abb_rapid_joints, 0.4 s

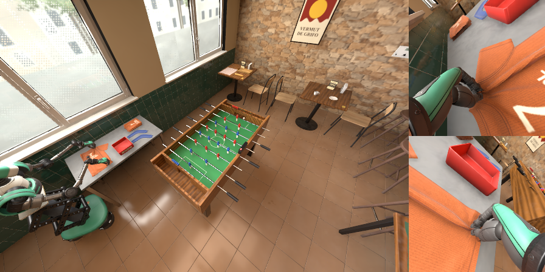R joints 50 9 -50 75 11 -71 46, 613 -17 17, 1 0 -100, 100 0 1, 0, tips 15 39 126, 22 51 126, 8 51 126, -12 47 121, -27 49 109. L joints 31 33 -6 77 35 -63 -2, 604 392 16, 1 -1 -100, -100 -1 -1, 0, tips 16 -38 125, 22 -52 126, 7 -51 125, -12 -47 121, -28 -49 109. Torso joints 247. Base. Camera 780 -1571 1436, 48 47 -74, 65 -76 -6
T_ROB_R: MoveAbsJ [50.2,9.4,-50.0,74.6,11.1,-71.3,46.4], vmax, fine, tool0;
T_ROB_R: g_MoveTo 0.0;
T_ROB_R: Set_thumb [15.0,38.8,125.5];
T_ROB_R: Set_index [22.2,51.1,125.9];
T_ROB_R: Set_middle [7.6,51.4,126.0];
T_ROB_R: Set_ring [-12.1,47.2,121.4];
T_ROB_R: Set_little [-27.4,49.2,109.3];
T_ROB_L: MoveAbsJ [31.5,33.5,-6.1,77.1,34.9,-63.2,-1.7], vmax, fine, tool0;
T_ROB_L: g_MoveTo 0.0;
T_ROB_L: Set_thumb [15.5,-37.8,124.6];
T_ROB_L: Set_index [21.5,-52.3,126.2];
T_ROB_L: Set_middle [6.6,-51.0,124.9];
T_ROB_L: Set_ring [-12.5,-46.7,121.5];
T_ROB_L: Set_little [-27.8,-48.8,109.3];
Set_torso [247.0];
Set_base [0.0,0.0,0.0];

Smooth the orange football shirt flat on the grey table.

T_ROB_R: MoveAbsJ [50.1,9.9,-49.8,76.2,11.3,-72.6,46.4], vmax, fine, tool0;
T_ROB_R: Set_thumb [20.7,83.9,100.0];
T_ROB_R: Set_index [18.0,26.4,113.5];
T_ROB_R: Set_middle [4.6,37.9,118.8];
T_ROB_R: Set_ring [-12.1,47.7,121.4];
T_ROB_R: Set_little [-27.6,49.3,109.2];
T_ROB_L: MoveAbsJ [30.6,34.0,-5.8,78.8,34.8,-64.0,-1.1], vmax, fine, tool0;
T_ROB_L: Set_thumb [20.9,-79.9,100.1];
T_ROB_L: Set_index [18.4,-26.9,112.8];
T_ROB_L: Set_middle [5.0,-40.1,118.8];
T_ROB_L: Set_ring [-12.4,-46.7,121.3];
T_ROB_L: Set_little [-27.8,-49.5,109.3];
Set_base [0.1,0.1,0.0];
